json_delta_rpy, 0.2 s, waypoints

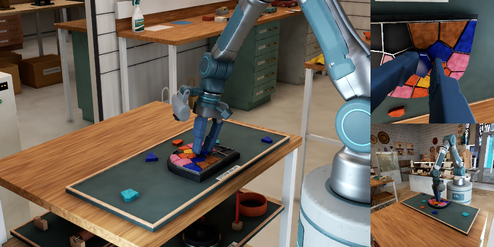R 494 -170 944, 16 18 -97, 61 76 24, 23. Base. Camera 134 1071 1516, 29 -89 -35, -95 -30 -1

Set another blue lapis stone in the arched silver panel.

{"arm": {"position": {"x": 0.1, "y": 0.0, "z": -0.2}, "rotation": {"roll": 0.1, "pitch": -0.1, "yaw": 0.0}, "grip": 0.14}, "base": {"forward": 0.1, "left": 0.0, "turn_left": 0.0}}
